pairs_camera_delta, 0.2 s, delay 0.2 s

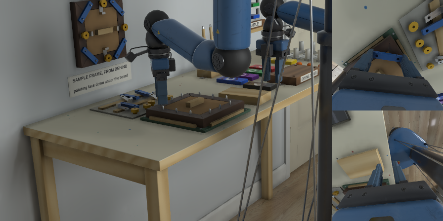R 340 -105 1765, 6 96 28, 77 14 -63, 32. L -14 -43 1680, 5 96 29, -9 -28 95, 78. Base. Camera 500, -6 -96 -28

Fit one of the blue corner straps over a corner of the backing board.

R: position x=+0 y=+0 z=+0 | L: position x=+0 y=+3 z=+1 rotation rx=-0.2 ry=-0.1 rz=+0.1 grip=-10 | base forward=+0 left=+0 turn_left=+0.0
